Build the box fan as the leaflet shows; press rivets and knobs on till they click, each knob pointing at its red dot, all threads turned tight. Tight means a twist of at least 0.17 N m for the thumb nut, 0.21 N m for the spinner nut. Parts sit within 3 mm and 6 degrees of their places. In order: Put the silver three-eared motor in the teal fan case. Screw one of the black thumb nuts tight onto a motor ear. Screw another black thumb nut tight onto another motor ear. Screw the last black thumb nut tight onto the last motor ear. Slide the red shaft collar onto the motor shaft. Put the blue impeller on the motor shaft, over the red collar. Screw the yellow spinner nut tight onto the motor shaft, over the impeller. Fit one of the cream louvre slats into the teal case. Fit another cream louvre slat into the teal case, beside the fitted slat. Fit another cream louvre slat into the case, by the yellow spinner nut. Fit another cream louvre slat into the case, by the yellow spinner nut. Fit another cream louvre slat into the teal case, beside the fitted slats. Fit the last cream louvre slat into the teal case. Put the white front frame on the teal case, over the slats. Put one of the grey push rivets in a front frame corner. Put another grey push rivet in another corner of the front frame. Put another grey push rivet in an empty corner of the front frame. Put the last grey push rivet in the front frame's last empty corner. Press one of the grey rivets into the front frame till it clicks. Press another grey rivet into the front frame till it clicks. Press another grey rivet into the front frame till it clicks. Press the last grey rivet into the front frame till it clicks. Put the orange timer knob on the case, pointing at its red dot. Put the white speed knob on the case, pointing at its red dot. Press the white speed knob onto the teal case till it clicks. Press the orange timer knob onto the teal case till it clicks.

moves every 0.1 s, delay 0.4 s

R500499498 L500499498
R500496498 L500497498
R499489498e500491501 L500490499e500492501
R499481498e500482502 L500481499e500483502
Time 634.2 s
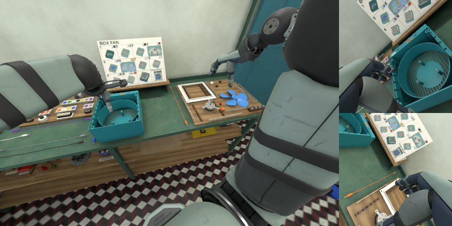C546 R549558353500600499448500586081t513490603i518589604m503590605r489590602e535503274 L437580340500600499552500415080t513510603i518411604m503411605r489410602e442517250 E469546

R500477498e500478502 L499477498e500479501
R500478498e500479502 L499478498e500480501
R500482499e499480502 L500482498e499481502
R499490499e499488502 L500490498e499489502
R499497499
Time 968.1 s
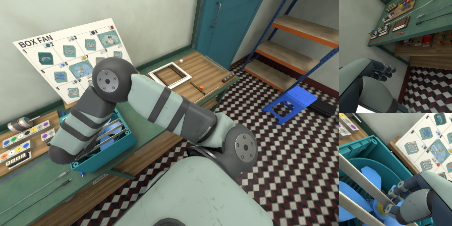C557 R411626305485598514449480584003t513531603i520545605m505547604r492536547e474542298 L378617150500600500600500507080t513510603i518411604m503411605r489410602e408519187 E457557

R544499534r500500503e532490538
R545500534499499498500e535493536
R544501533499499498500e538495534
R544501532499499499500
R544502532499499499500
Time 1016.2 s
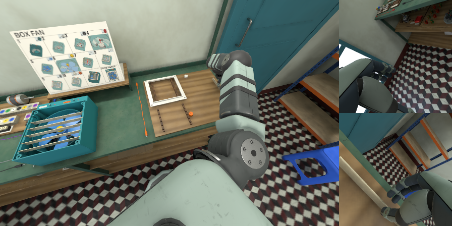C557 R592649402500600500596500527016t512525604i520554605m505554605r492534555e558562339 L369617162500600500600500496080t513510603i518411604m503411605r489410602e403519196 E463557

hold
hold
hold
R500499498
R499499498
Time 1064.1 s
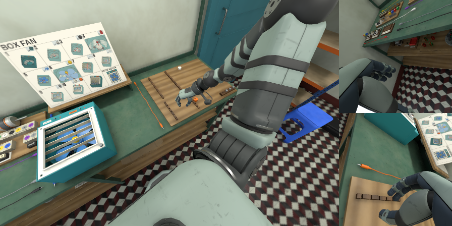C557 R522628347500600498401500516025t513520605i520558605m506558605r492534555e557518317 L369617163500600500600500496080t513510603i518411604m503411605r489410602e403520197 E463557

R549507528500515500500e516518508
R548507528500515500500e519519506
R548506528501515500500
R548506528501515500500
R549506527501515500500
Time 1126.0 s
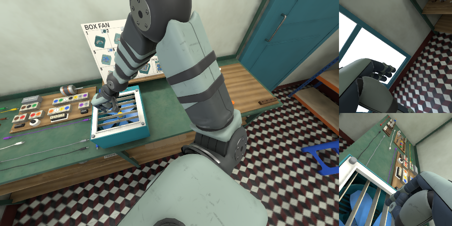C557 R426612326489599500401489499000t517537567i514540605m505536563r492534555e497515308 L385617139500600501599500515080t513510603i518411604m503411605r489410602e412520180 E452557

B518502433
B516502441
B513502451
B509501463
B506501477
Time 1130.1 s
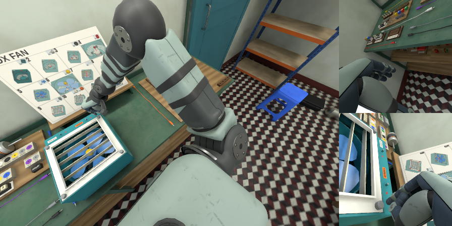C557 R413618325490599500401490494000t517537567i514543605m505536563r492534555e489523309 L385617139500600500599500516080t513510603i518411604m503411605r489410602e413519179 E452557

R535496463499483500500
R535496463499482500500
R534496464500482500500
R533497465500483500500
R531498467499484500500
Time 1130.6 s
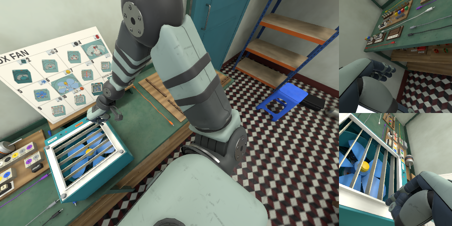C557 R428615308490599498406490468000t517537567i514541605m505536563r492534555e496516306 L385617139500600500599500516080t513510603i518411604m503411605r489410602e412519179 E452557

R527500472500486499500
R518508482500491499500
R508515492500496500500
R503512499
hold
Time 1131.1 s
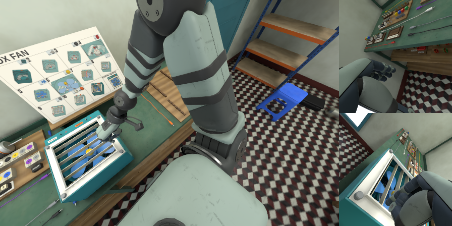C557 R446613289491599494421489440000t517537567i514541605m505536563r492534555e502510302 L385617139500600500599500516080t513510603i518411604m503411605r489410602e412520179 E452557

hold
hold
R501505499
R500511499499500500500
R500511499
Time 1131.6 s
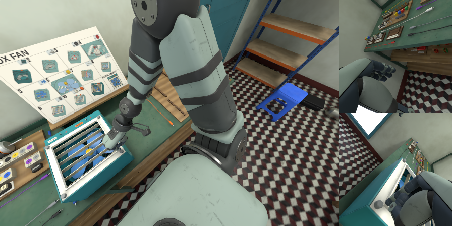C557 R450618284492599493426490433000t517537567i514541605m505536563r492534555e500512303 L385617139500600500599500515080t513510603i518411604m503411605r489410602e412519179 E452557

R500509500
R501509500
R503511500
R503515501
R503518501
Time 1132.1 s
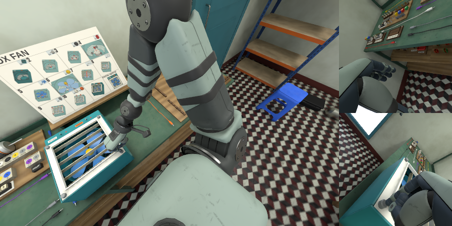C557 R450621284492599492426489433000t517537567i514541605m505536563r492534555e497515305 L385617139500600500599500516080t513510603i518411604m503411605r489410602e412519179 E452557

hold
R500500501500500500500i499504502
Ri499505502
Ri499505502
R502500500i500502501
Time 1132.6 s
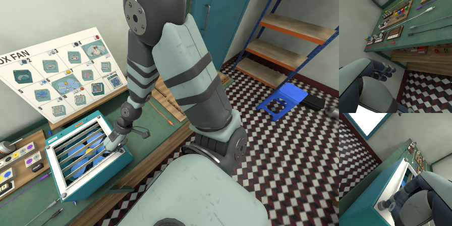C557 R448622283490599491427487433000t517537567i515535603m505536563r492534555e495517308 L385618139500600500599500515080t513510603i518411604m503411605r489410602e411520180 E452557

hold
Ri500501500
Rt500500502i499504501
Rt499498517i499517504m500501511
Rt497482534i500533504m499511529
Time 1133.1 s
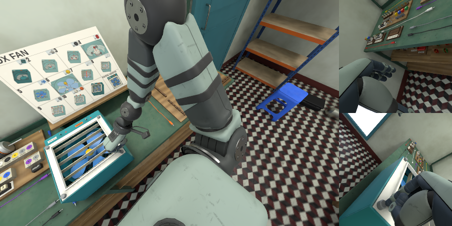C557 R448622283490599491427487433000t517537567i515540604m505536563r492534555e496516307 L385617139500600500599500516080t513510603i518411604m503411605r489410602e412519179 E452557

Rt496462534i504542500m499536540
Rt497458521i504534496m500548531
Rt498466505i505521496m501540514
Rm501525502
Rm501511500
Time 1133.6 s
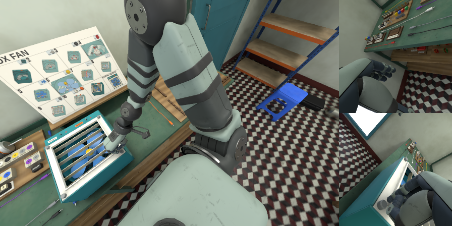C557 R448622283490599491427487433000t516535583i514555608m505537574r492534555e496516307 L385617139500600500599500515080t513510603i518411604m503411605r489410602e412519179 E452557

hold
Rt500502500m500499500
R501496500t500507501i500496501m500495500
R501492500t500511501i500493501m500491500
R502488500t500512501i501490501m500490500
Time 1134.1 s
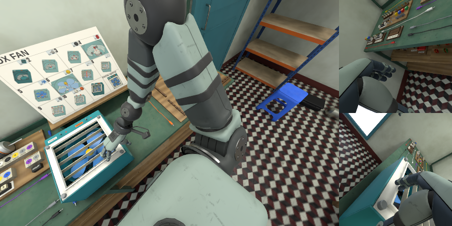C557 R448622283490599491427487433081t513491604i519589604m505588605r492534555e496516307 L385617139500600500599500516080t513510603i518411604m503411605r489410602e412519179 E452557

R502485500t500512500i501490500m500489500
R501486503500503500500t500511500i500490500m500489500
R499490509500508500500t500511500i500489500m500488500
R496496518500515500500t500507500i500489500m500488500
R493500526500521500500t500506500i500489500m500495500
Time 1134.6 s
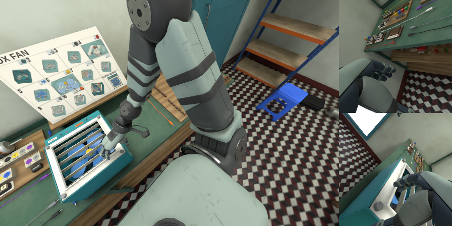C557 R448619283490599491427487433069t513500605i520582605m505581605r492534555e498514305 L385617139500600500599500515080t513510603i518411604m503411605r489410602e412519179 E452557

R492501532500526499500i500496500m500495500
R492502535500529499500t500499500m500499500
R495502537501530500500t500504499i500498499m500496499r500500499
R499502539501530500500t500501500i500498500m500499500r500500501
R506503541500530499500t500503500m500499500r500499500e494498490
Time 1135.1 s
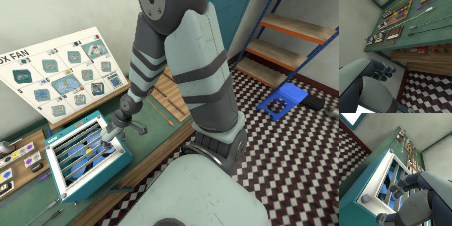C557 R446615290489599494414487450039t513514605i520566606m505565605r492534555e502511304 L385617139500600500599500516080t513510603i518411604m503411605r489410602e412520179 E452557

R512504543500530499500t500506500i500497500m500497500r500500498
R517505543500530499500t499500500i500499500m501500500r501500500
R521506542500530499500t500499500m500501500r500500501
R524506541500530500500i500501500
R527506540500530500500m500501500
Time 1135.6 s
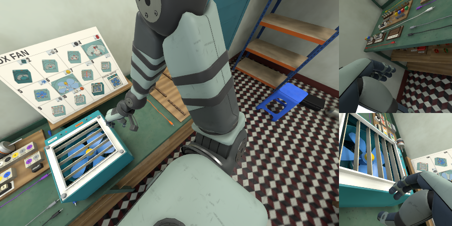C557 R444617311489599500401489504033t513517604i520563605m505562605r492534556e501510301 L385617139500600500599500516080t513510603i518411604m503411605r489410602e412520179 E452557

R530507537499530499500t500499500
R534507534499530499500
R537507533500530499500
R538507532500530500500
R538507531499530500500
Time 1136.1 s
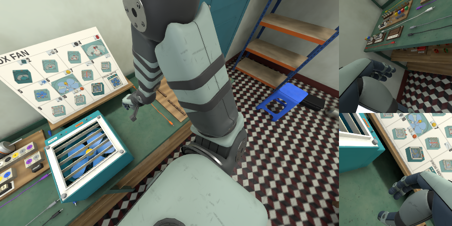C557 R455620335492600505418490557032t513517605i520562605m505563605r492534556e498511298 L385617139500600500599500515080t513510603i518411604m503411605r489410602e412520179 E452557

R538506531499530500500
R537506528499531500500
R535507524499531500500
R533507518499530500500
R531507514499530500500
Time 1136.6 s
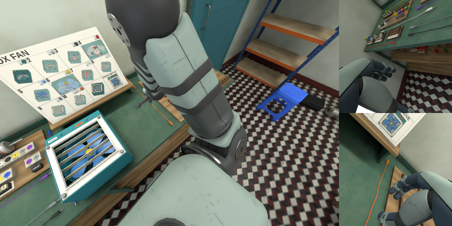C557 R475624353497600507462492592033t513517604i520562605m506562605r492534556e492515299 L385617139500600500599500515080t513510603i518411604m503411605r489410602e412520179 E452557

R529506510499530500500
R528507507499530500500
R527507507499530500500
R526507507499530501500
R527507507499530501500
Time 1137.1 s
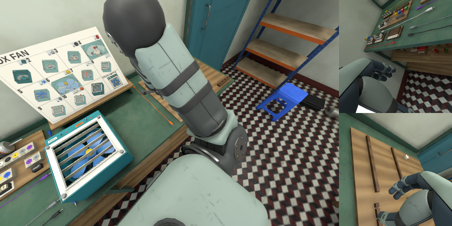C557 R493628364501600506518494598033t513516604i520562605m506562605r492534556e488520303 L385617139500600500599500515080t513510603i518411604m503411605r489410602e412520179 E452557

R529507509500530501500
R530507512500530501500
R532506514499529501500
R533506517499529501500
R534507519499530501500
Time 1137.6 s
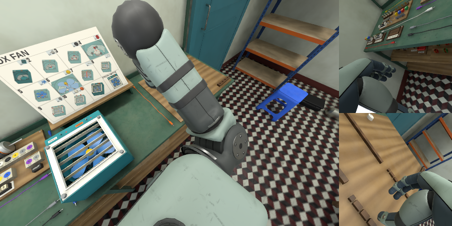C557 R508632368502600503569496573033t513516604i520562605m506562605r492534556e487525311 L385617139500600500599500515080t513510603i518411604m503411605r489410602e412520179 E452557

R535507519500530501500
R535507520500529501500
R535506520500529501500
R535506519500530501500
R533506518500528501500
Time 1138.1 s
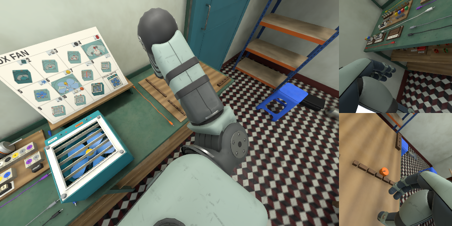C557 R525635376502600500597498524033t513516604i520562605m506562605r492534556e495532325 L385617139500600500599500515080t513510603i518411604m503411605r489410602e412520179 E452557

R528506515500524501500
R519510511500516501500
R510516505500508500500
R503515501501503500500
hold
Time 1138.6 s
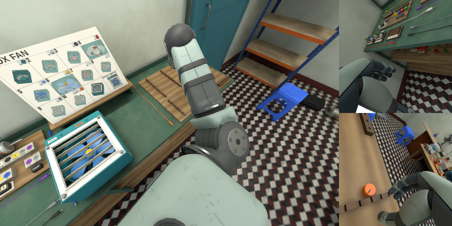C557 R543639387500600500595500468033t513516604i520562605m506562605r492534556e509545340 L385617139500600500599500515080t513510603i518411604m503411605r489410602e412520178 E452557

hold
R501499499
hold
hold
R500500500
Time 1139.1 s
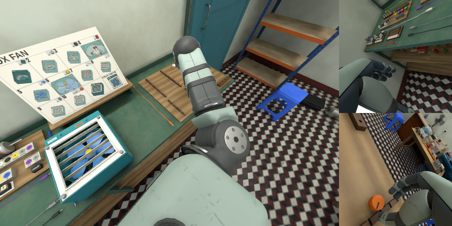C557 R548645390500600500588500453033t513516604i520562605m506562605r492534556e514554344 L385617139500600500599500515080t513510603i518411604m503411605r489410602e412520178 E452557

R499500500
hold
hold
R501500499
R503504501
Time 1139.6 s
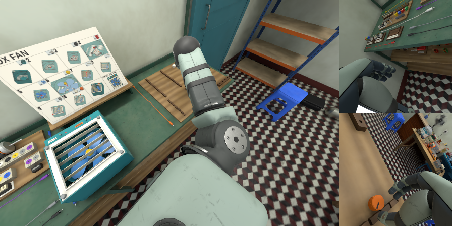C557 R548645390500600500589500453033t513516604i520562605m506562605r492534556e514553344 L385617139500600500599500516080t513510603i518411604m503411605r489410602e412520178 E452557

R506509503
R505512503499500500500
R503512501
R501512499
R500511499
R500507499
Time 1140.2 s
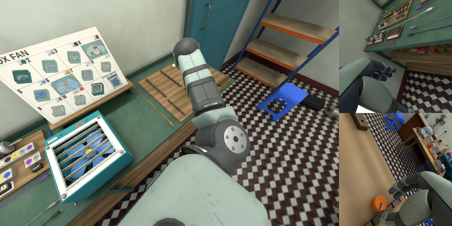C557 R549647391500600500589500454033t513516604i520562605m506562605r492534556e515556345 L385617139500600500599500516080t513510603i518411604m503411605r489410602e412520179 E452557

hold
hold
hold
Rt500504500i500497500m500497500
Rt500507500i500493500m500493500
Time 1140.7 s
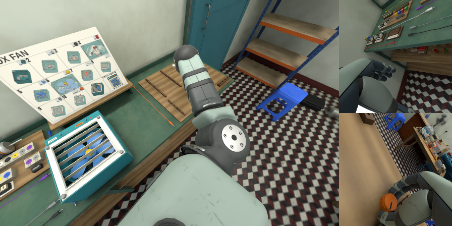C557 R549653391500600499589500454033t513516604i520562605m506562605r492534556e515561346 L385617139500600500599500515080t513510603i518411604m503411605r489410602e412520178 E452557

Rt500508500i500490500m500490500
Rt500504500i500495500m500495500
Rt500501500i500499500m500500499
R501498499t501508498i499499499m500499499r500500499
R501491499t501513496i499496498m500496498r500500497
R500483499t501515496i499493498m499494498
R496478498500497500500m499493498
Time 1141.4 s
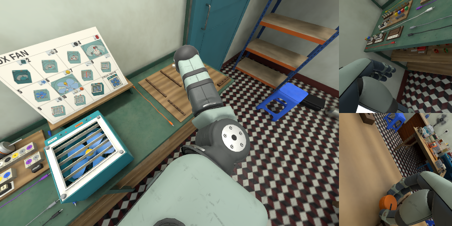C557 R549653391500600500589500454023t513520605i520556606m506556606r492534556e515561346 L385617139500600500599500516080t513510603i518411604m503411605r489410602e412520178 E452557

R491478495500493500500i499492498m499492498r500500498
R481483490500485500500r500500498
R472489485500478500500r500500498e473472481
R465491482500473500500
R463491481500471500500r500500498
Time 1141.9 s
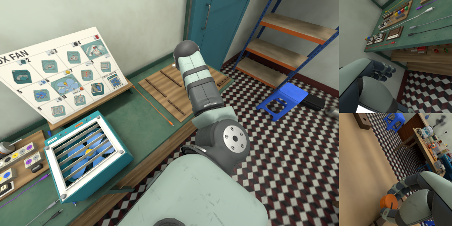C557 R549647391500600500589500455021t513523604i520557605m505557605r492534553e514556345 L385617139500600500599500515080t513510603i518411604m503411605r489410602e412520178 E452557

R462491481500470500500
R462491481500470500500
R462491481500470500500r500501498
R463491481500471500500
R462491481500471500500
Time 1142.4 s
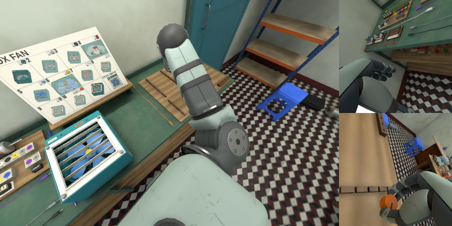C557 R533641383500600499600500495021t513523604i520556605m505556605r492534551e501541335 L385617139500600500599500516080t513510603i518411604m503411605r489410602e412520179 E452557

R463491481500470501500
R463492481500470501500t500513496m501494497r500501499
R463492481500471500500
R463491482500471500500
R463491482500470501500e500487480
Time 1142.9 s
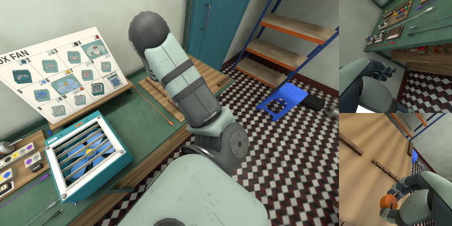C557 R512636373500600500587500550021t513523604i520556605m505556605r492535548e489531318 L385617139500600500599500516080t513510603i518411604m503411605r489410602e412520179 E452557

R463492482500470501500e508485489
R463491482500470500500e510486493
R463491482500470500500e507489490
R463491482500470500500e509490493
R463491482500470501500e512490499
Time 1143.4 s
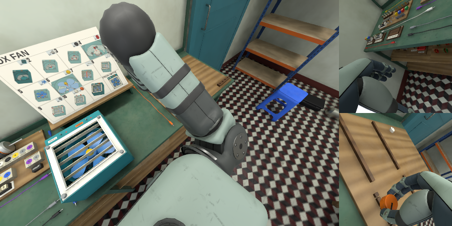C557 R491631363500600500546500589021t512523604i520556605m506556605r492536547e484524303 L385618139500600500599500516080t513510603i518411604m503411605r489410602e412520179 E452557

R463491482500471501500e510491499
R463491482500471500500
R463491482500470500500
R463491482499470500500
R463491481499470500500t502513496r500501500
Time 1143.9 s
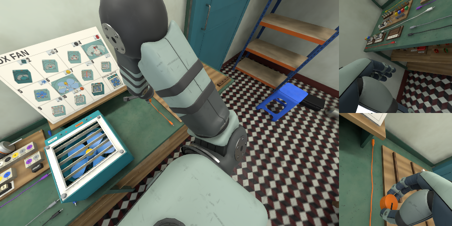C557 R470626353500600500490500599021t512523604i520556605m506556605r492536547e490517300 L385617139500600500599500516080t513510603i518411604m503411605r489410602e412520179 E452557

R463491482500470501500
R463491482500470501500
R462492483500470500500
R461493484500469500500
R461494485500469501500
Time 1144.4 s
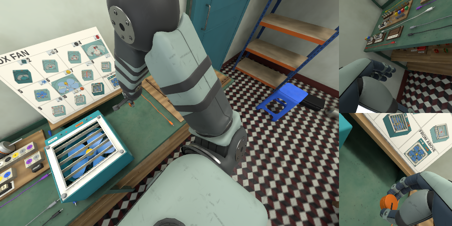C557 R448622343501600500438501579021t512523604i520556605m506556605r492536547e493514299 L385617139500600500599500515080t513510603i518411604m503411605r489410602e412520179 E452557

R460494485500470501500
R460494486500470500500
R460494486500470500500
R460494485500471501500
R461495485500471501500
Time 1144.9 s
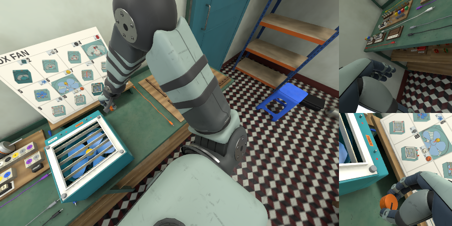C557 R426618334500600500405500532021t513523604i520556605m506556605r492536547e492518305 L385617139500600500599500516080t513510603i518411604m503411605r489410602e412520179 E452557

R465495488500474501500
R472497490500479501500
R483506494500487501500
R493514497500494500500
R499511499
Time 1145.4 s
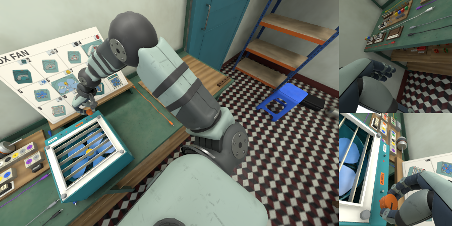C557 R404615326500600500403500476021t513523604i520556605m506556605r492536547e483531311 L385617139500600500599500515080t513510603i518411604m503411605r489410602e412520179 E452557

hold
hold
hold
hold
hold
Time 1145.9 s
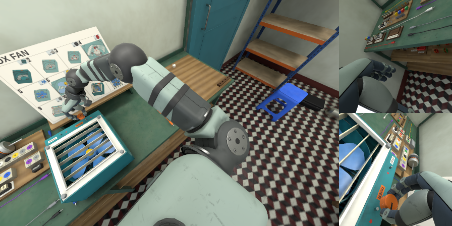C557 R395619323501600500411500455021t513523604i520556605m506556605r492536547e477544314 L385617139500600500599500516080t513510603i518411604m503411605r489410602e413520179 E452557

R502499501
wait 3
R503504501499502500500
R503510502498503499500
R503512502498503499500
R502512501
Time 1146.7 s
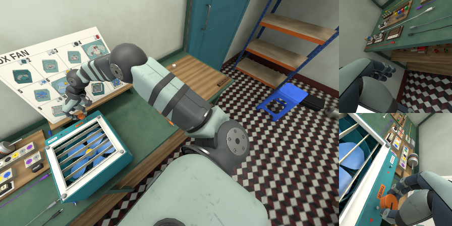C557 R395619323500600500410500456021t513523604i520556605m506556605r492536547e477544314 L385617139500600500599500516080t513510603i518411604m503411605r489410602e412520179 E452557

R501511500
R501510499
R502507499
hold
hold
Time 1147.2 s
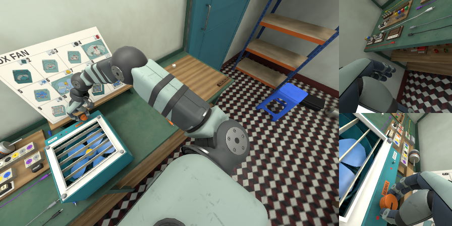C557 R395624324501600497409500459021t513523604i520556605m506556605r492536547e476546315 L385617139500600500599500516080t513510603i518411604m503411605r489410602e412520179 E452557

Rt501507498i499496499m500497499
Rt500499500i500499500m500499500
Ri500501500m500501500
hold
Rt500500499i500502500m500502500
R502498500t500499500
R502491500t500495500i500506500m500505500
R503482500t500495501m500506500r500499504
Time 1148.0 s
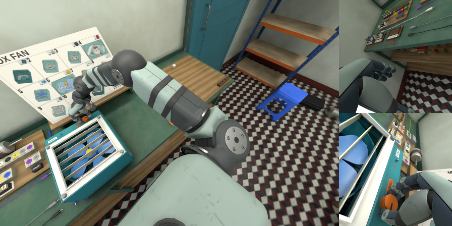C557 R395627324501600498409500459024t513520604i520557605m506557605r492536547e475548315 L385618139500600500599500516080t513510603i518411604m503411605r489410602e412520179 E452557

R509476501500501500500m500505500r500498505
R519476503500503500500r500498506
R535484507500506500500r500499505
R549494510500508500500
R555499512500508500500
R555500513500508500500
